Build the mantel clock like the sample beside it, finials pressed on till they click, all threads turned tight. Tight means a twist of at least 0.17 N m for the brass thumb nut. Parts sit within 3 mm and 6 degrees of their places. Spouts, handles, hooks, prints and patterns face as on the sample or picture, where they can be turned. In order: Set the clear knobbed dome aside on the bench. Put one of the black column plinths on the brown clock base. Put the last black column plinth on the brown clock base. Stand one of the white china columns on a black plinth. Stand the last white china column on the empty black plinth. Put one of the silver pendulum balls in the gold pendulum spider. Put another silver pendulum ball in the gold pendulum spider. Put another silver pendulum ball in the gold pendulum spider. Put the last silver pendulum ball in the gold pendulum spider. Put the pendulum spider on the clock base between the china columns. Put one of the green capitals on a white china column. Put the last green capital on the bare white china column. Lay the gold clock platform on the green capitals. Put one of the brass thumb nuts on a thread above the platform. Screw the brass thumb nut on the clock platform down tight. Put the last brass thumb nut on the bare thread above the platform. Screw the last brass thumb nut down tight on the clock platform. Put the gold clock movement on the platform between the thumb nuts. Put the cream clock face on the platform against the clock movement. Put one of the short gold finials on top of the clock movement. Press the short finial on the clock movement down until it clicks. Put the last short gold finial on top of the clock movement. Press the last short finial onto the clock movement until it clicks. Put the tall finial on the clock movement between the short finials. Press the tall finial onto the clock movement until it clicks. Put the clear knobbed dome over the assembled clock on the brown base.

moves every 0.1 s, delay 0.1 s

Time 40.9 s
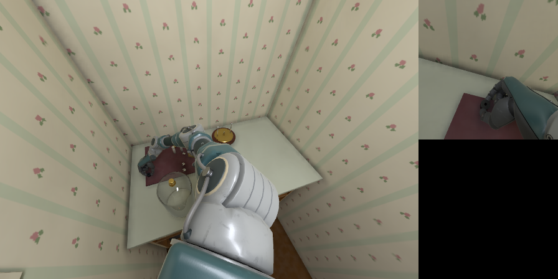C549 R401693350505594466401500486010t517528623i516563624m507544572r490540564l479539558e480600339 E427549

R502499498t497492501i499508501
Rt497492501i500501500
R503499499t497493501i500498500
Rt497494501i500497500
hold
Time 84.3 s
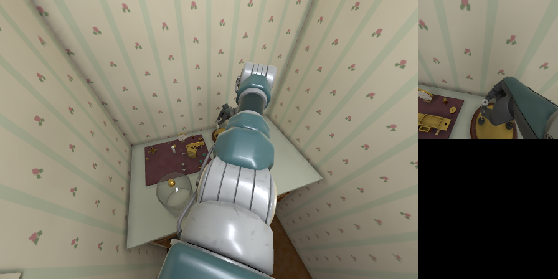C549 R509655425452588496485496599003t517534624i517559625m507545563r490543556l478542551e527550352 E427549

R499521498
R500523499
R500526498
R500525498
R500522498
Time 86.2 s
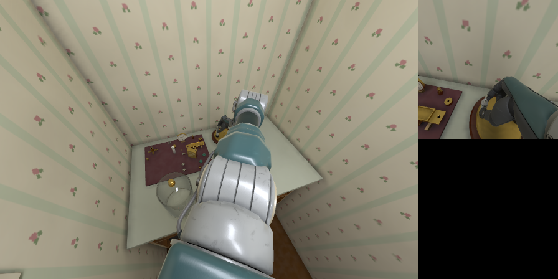C549 R508675425452588496485496599008t517531624i517562626m507545562r490543556l478542551e528571351 E427549

Rt499498500i499502500m500499506r500497503l501497503
Rr500498506l500499504
Rt499499500i499501500m500500506r500499504l500499503
Ri499501500m500499505r500500503l500499506
Rt499499500m499499505r500500502
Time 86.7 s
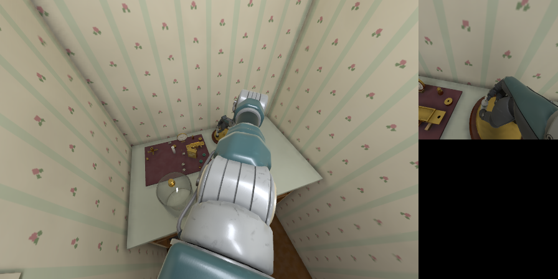C549 R508675425452588496485496599012t516528624i516566626m507544569r490540561l478540554e528571351 E427549

Rr500500502
Rr500500502
R500495497t500494500i500505500r500500502
R500487497t500489500i500510500r500500502
R500476497r500500502
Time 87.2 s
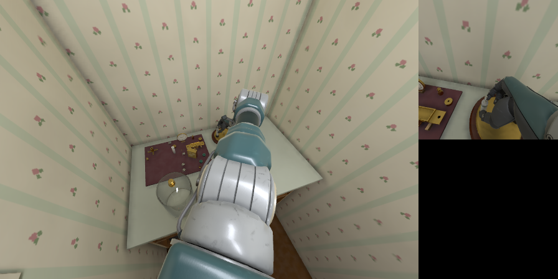C549 R509674425452588496485496599016t515525624i515569626m506543574r490540565l478539559e528570351 E427549

R499465497
R489466492500499500500
R471479484500497500500
R455495478500494500500
R448503477499490500500
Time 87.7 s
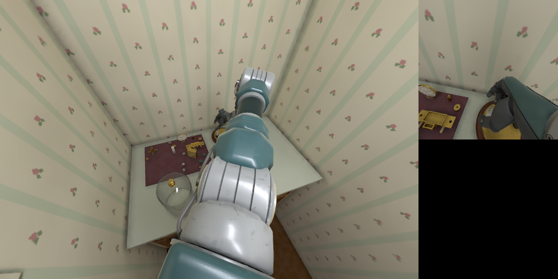C549 R501661422452588495483496598028t515517624i515577626m506543574r490540566l478539559e527554353 E427549

R447507477499485500500
R448509476499483501500
R448510476499482501500
R448510476498481500500
R448509477499480500500
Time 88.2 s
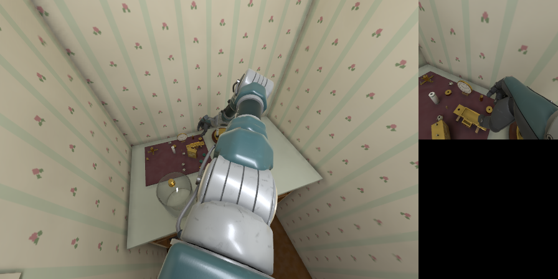C549 R475665410455587481457497590028t515517624i515577626m506543574r490540566l478539559e527557353 E427549

R449510476499480500500
R449511476499482500500
R449511476499483500500
R451510477499486500500
R456510479499489500500
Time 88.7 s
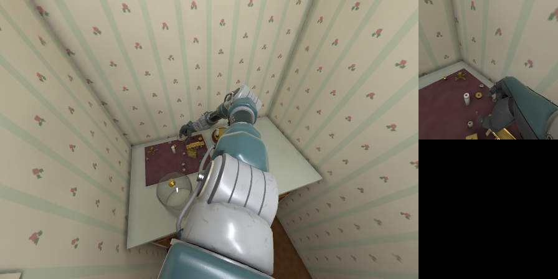C549 R448671398464587466431499572028t515517624i515577626m506543574r490540566l478539559e521570353 E427549

R465508482500494500500e478516500
R475506486
R486502491
R495501495
hold
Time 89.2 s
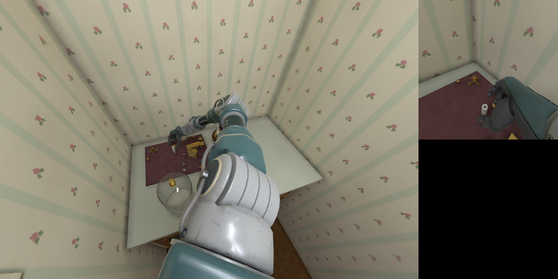C549 R434674392466587463426500567028t515517624i515577626m506543574r490540566l478539559e513576353 E427549

hold
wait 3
R502499499
hold
hold
hold
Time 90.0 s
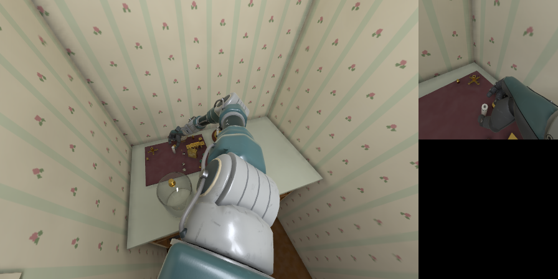C549 R434674392466587463426500567028t515517624i515577626m506543574r490540566l478539559e513577353 E427549

R499506499t500503500i500496499
R498513499t500505500i500494499
R498518498500499500500t500505500i500495500
R500516498t500504500i500497500
R501510498t500504500i500497500
Ri500496500
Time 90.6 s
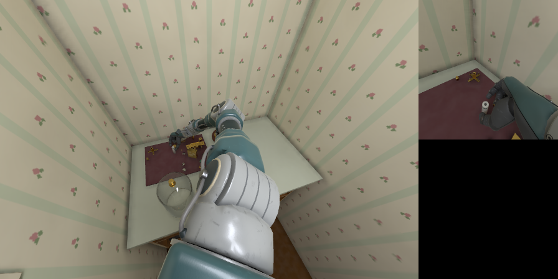C549 R434681392467587463425500566021t515522624i516571625m506543574r490540566l478539559e510583351 E427549

Rt500499500i499500500
Rt500504499i500496499r500500499
Rt500502500i500498500r499500500
Rt500504500i500497500r499500500
Ri500498501r500500501
Rt500503500i500496500
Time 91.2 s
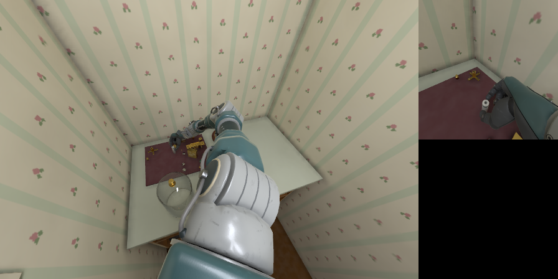C549 R434682392467587463425500566014t515526624i516568625m506543574r490540566l478539559e509583351 E427549

Rt500503500i500496500l501500500
Rt500503500i500495500
Rt500503500i500496500
Rt500503500i500495500
Rt499503500i500495500
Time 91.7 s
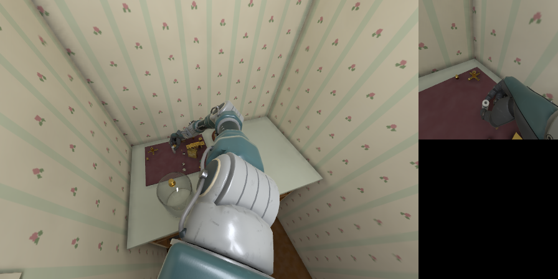C549 R434682392467587463425500566007t516530624i516562626m506543574r490540567l479539559e509583351 E427549

Rt499503500i500495500
Rt500502499i500496498r500500499
Rt501509497i501490496m500500498r500500497l500501498
Rt502516495i503485494m501500497l501500497
Rt502517494i503485494r500500497
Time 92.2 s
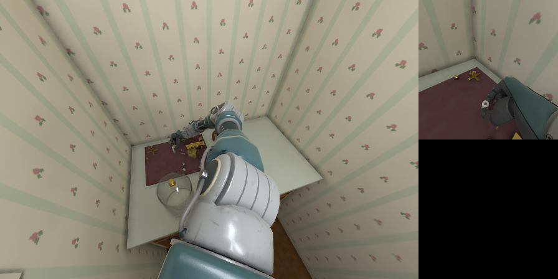C549 R434682392467587463425500566005t515531624i516558625m506543574r490540566l479539559e509583351 E427549

Rm500500497r500500497l501500498
Rt502516495m500500497r500500497l500500498
Ri502484494m500500497r500500497l500500498
Rm500500497r500500497l500500498
hold
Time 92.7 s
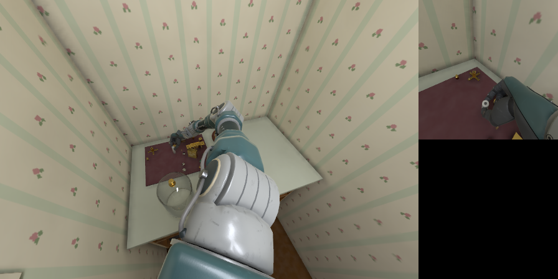C549 R434682392467587463425500566003t515533624i517558625m506543569r490540561l479539555e509583351 E427549

R501498499t503515495m500500497r500501497l500501498
R501491499
R502483500m500500497l500501498
R510477508
R519477518500501500500m500501498r500501499l500501499
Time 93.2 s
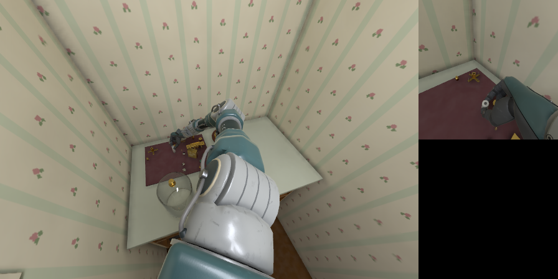C549 R434679392467587463425500566003t515533624i517558625m507544565r490541557l479540552e511581352 E427549

R530479528500505500500
R536481534500510500500
R542482536500515500500i502485494m500501500r499501499l500501500
R542483534500518500500
R542485530500519500500
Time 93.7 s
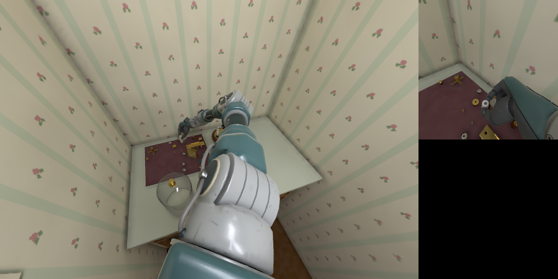C549 R448669407462587467434500575004t515533624i516558625m507545563r490542556l478541551e517573353 E427549

R542486527500520500500
R541487523500520500500
R541487521500520500500
R541488518500520500500
R542488515500520500500
